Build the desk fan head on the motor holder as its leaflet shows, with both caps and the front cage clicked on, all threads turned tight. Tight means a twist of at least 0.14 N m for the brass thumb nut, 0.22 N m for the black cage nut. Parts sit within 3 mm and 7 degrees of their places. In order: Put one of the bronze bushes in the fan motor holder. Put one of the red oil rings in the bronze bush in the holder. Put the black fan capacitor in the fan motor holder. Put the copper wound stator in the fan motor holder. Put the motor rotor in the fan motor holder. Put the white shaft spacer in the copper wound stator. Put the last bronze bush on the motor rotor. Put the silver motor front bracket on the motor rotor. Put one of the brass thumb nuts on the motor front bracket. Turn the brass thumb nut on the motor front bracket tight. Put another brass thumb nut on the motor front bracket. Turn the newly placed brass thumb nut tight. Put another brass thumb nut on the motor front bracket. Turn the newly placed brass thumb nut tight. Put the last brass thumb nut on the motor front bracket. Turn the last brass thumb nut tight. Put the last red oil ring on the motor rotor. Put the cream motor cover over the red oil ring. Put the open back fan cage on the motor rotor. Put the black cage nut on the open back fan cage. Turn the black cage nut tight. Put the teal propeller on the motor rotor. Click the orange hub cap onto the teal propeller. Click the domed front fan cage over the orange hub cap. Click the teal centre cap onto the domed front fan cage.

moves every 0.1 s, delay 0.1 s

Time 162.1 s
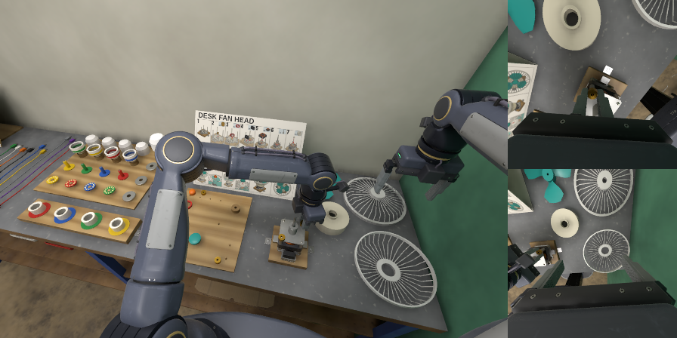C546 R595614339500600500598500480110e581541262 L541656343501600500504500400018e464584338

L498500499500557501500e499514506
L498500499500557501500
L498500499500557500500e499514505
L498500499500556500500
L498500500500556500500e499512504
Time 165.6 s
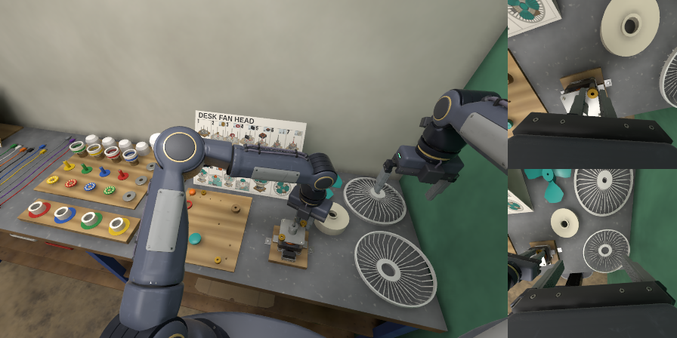C546 R595613339500600500598500480110e581541262 L541656342500600500589500455025e465578335

L499500499500443500500e504489492
L500499499500443499500
L499499499500444499500e505489492
L499499499500443500500
L499500499500443500500e507489491
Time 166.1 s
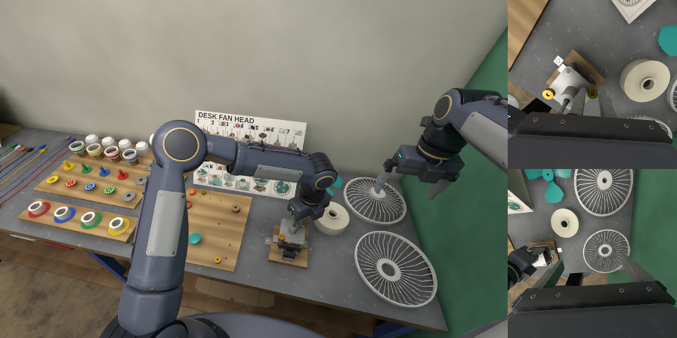C546 R595613339500600500598500480110e581541262 L541656343500600500584500555025e468571331

L499499500500447500500
L499499499500467500500
hold
hold
L499499500500500500475
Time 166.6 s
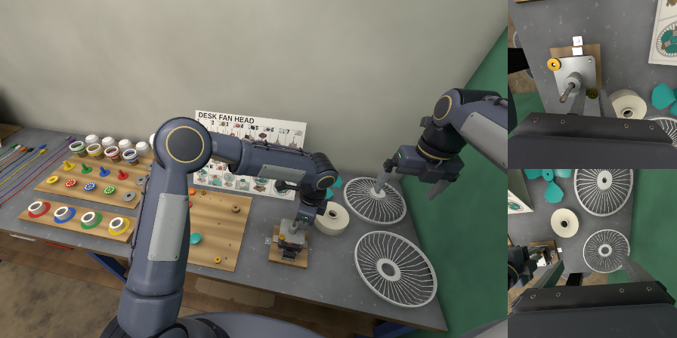C546 R595613339500600500598500480110e581541262 L541656342500600500537500593025e470567327

hold
hold
hold
hold
hold
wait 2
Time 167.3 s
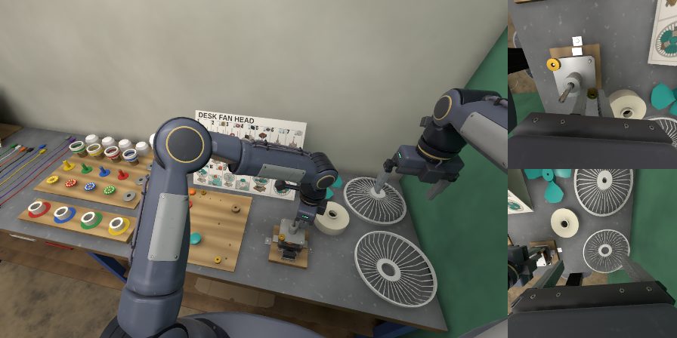C546 R595613339500600500598500480110e581541262 L541656343500600500537500593018e470567327

hold
hold
L499499499500523500500e496507506
L499499499500547500500
L499499499500556500500
L499499498500556500500e493513511
